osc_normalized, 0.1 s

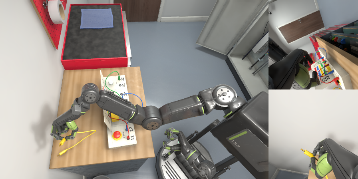R 671 -461 245, 39 57 -72, 80 -60 -3, 0, tips 18 37 106, 19 56 107, 6 45 62, -10 43 56, -22 42 51. L 297 -254 128, 60 -74 -31, 78 63 1, 15, tips 17 -26 106, 17 -68 108, 6 -44 74, -10 -40 66, -21 -39 59. Base. Camera 568 -195 901, -35 -40 -85, -81 58 6

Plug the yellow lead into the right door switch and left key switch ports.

[-0.002, 0.002, 0.154, 0.130, -0.104, 0.027, 0.99, 0.000, 0.000, 0.000, 0.000, 0.000, 0.000, 0.000, 0.000, 0.000, 0.000, 0.000, 0.000, 0.000, 0.000, 0.000, 0.000, 0.000, 0.000, 0.000, 0.000, 0.000, 0.68, 0.000, 0.000, 0.000, 0.000, 0.000, 0.000, 0.000, 0.000, 0.000, 0.000, 0.000, 0.000, 0.000, 0.000, 0.000, 0.000, 0.000, 0.000]
